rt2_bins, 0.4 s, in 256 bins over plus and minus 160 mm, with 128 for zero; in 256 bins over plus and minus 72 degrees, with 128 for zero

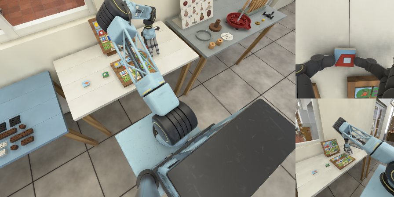R 764 -349 16, -4 2 -100, -99 11 4, 39, tips 0 -33 158, 30 118 163, 0 30 160, -30 116 164. Camera -6 168 803, 38 -25 -89, -55 -83 0

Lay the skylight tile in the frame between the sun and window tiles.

0 118 165 151 129 129 151 214 128 128 128 128 125 130 128 129 128 128 125 130
